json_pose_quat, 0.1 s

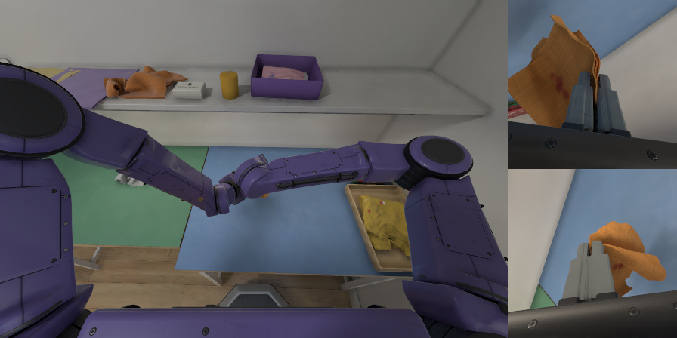R 506 -48 212, 71 -22 -67, -67 -52 -53, 2. L 505 32 140, 73 -32 -60, 66 55 51, 8. Base. Head 0 50. Camera 127 0 661, 64 0 -77, 0 -100 0
{"right": {"position": [0.506, -0.048, 0.212], "rotation": [0.102, -0.779, 0.479, -0.391], "gripper": 0.002}, "left": {"position": [0.505, 0.032, 0.140], "rotation": [0.443, 0.472, 0.760, 0.064], "gripper": 0.008}, "base": [0.000, 0.000, 0.000], "head": [0.000, 0.873]}

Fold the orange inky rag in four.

{"right": {"position": [0.506, -0.058, 0.201], "rotation": [0.155, -0.745, 0.539, -0.360], "gripper": 0.004}, "left": {"position": [0.513, 0.030, 0.143], "rotation": [0.411, 0.532, 0.731, 0.114]}}
